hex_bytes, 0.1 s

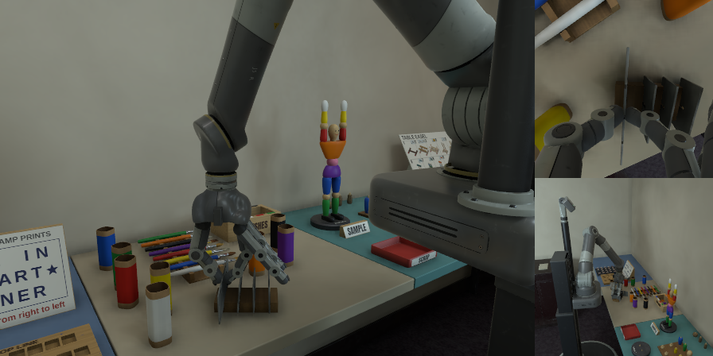R -86 335 698, 0 100 0, 100 0 0, 0, tips 0 -12 175, 30 115 165, 0 10 177, -30 118 163. Base. Camera 403, 0 20 98, 100 0 0

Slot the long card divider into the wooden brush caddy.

82E7FE78F7FD80081CFFF8008008008007EC8088008008008007EA813800800800
